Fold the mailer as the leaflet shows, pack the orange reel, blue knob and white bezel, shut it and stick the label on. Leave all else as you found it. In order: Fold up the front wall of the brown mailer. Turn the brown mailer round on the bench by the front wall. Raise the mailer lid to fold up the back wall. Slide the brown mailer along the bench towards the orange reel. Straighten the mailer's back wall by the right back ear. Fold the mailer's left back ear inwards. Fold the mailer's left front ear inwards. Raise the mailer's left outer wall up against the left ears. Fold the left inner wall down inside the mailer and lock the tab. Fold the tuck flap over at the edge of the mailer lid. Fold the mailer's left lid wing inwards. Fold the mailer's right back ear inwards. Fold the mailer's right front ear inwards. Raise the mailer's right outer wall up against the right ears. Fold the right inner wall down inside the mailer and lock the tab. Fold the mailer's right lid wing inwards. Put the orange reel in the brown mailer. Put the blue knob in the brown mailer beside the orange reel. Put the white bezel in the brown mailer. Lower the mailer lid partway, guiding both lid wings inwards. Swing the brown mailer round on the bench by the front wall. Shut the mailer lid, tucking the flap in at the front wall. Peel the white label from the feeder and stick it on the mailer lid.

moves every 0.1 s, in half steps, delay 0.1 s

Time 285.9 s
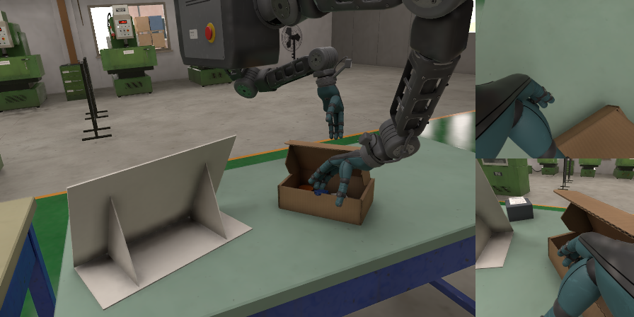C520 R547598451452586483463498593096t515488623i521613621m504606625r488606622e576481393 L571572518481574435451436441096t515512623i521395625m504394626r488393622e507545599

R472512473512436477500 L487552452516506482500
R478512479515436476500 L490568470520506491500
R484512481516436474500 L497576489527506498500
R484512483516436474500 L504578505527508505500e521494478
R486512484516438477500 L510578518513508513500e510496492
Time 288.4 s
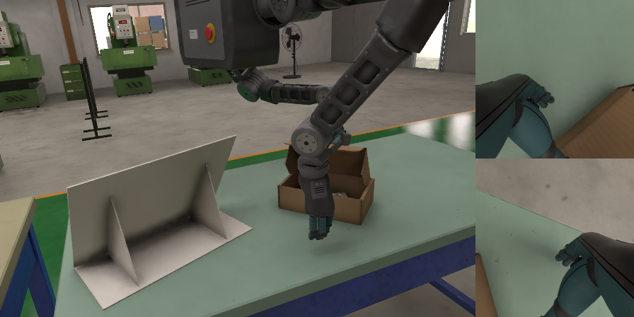C520 R538601439491570571519571432096t515488623i521606624m504607625r488607622e574476391 L569602511466577446448437443096t515512623i521395625m504394626r488393622e510547590

R504488505515434483500
R503488507515434483500
R503488507515434483500
R505486508515436483500
R504486509514436485500
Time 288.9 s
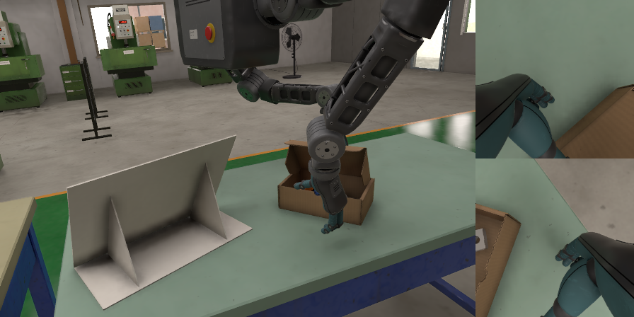C520 R537598439462565566559572463096t515488623i521606624m504607625r488607622e574470392 L569602511466577446448437443096t515512623i521395625m504394626r488393622e510547590

R503488511514434485500
R503488511515434483500
R502488513515434483500
R501488514517434484500
R504488517517434484500
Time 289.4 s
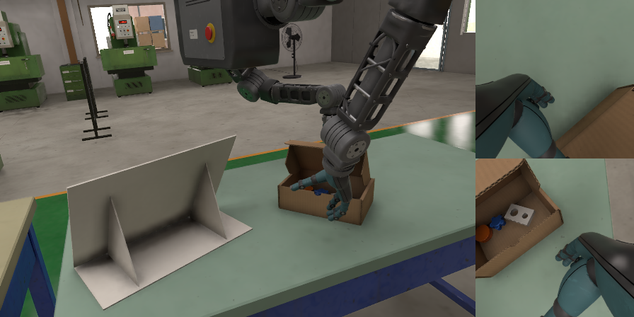C520 R537595441436565540576562521096t515488623i521606624m504607625r488607622e574466393 L569602511466577446448437443096t515512623i521395625m504394626r488393622e510547590

R505488519517436484500
R503488525518436483500
R508490533520436482500
R516492547522436483500
R518494551519444484500
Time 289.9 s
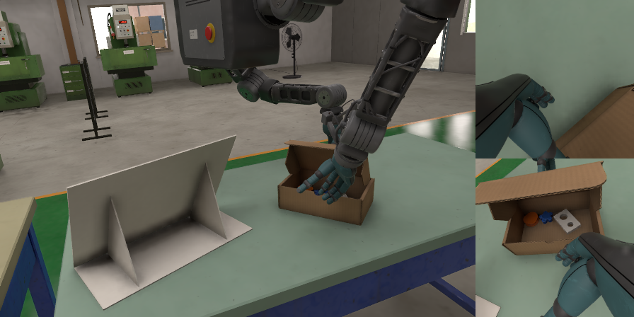C520 R538592446431572511557543570096t515488623i521606624m504607625r488607622e578464396 L569602511466577446448437443096t515512623i521395625m504394626r488393622e510547590

R511496532513468490500
R504498512505488496500
hold
R500500500
hold
